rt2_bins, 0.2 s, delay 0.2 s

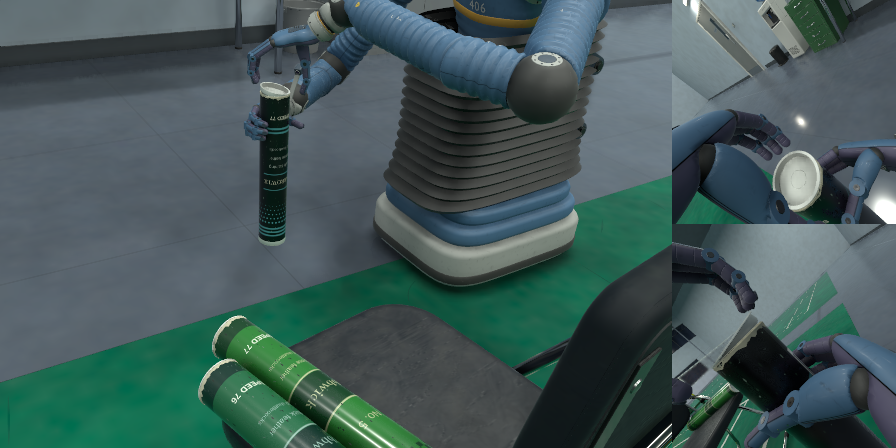R 691 -10 499, 17 99 1, 99 -17 1, 69, tips 14 -1 144, 23 83 143, 6 83 143, -11 86 138. L 687 -28 595, 13 -17 -98, -81 55 -21, 92, tips 15 12 141, 23 -95 142, 6 -95 142, -10 -96 137. Camera 1385 1251 1080, -49 -71 -50, -84 53 7

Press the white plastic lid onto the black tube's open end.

0 128 128 128 128 128 128 137 128 128 128 128 128 128 128 128 128 128 128 128 127 129 125 128 128 128 53 128 128 128 128 128 128 128 128 128 128 128 128
